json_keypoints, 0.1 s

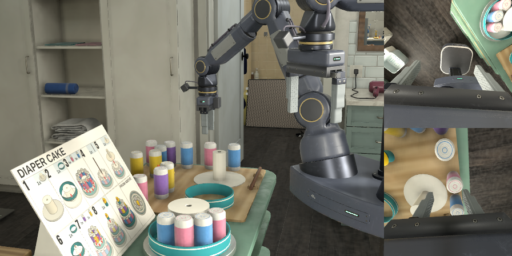R 189 -602 161, 0 0 -100, -76 -65 -1, 59. L 416 161 375, 0 0 -100, 0 -100 0, 110. Base. Camera 1102 884 576, -48 -85 -23, -87 50 -2
{"right": {"points": [188.7, -602.8, 280.6, 219.0, -576.7, 160.8, 159.1, -627.9, 160.4]}, "left": {"points": [415.7, 160.8, 495.5, 415.5, 95.8, 375.5, 415.5, 225.8, 375.5]}, "base": [0.0, 0.0, 0.000]}

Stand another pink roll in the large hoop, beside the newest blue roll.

{"right": {"points": [175.8, -617.7, 271.5, 205.9, -592.0, 151.5, 146.0, -643.3, 151.5]}, "left": {"points": [415.8, 161.0, 495.5, 415.5, 95.9, 375.5, 415.5, 225.9, 375.5]}, "base": [0.2, 0.2, 0.000]}
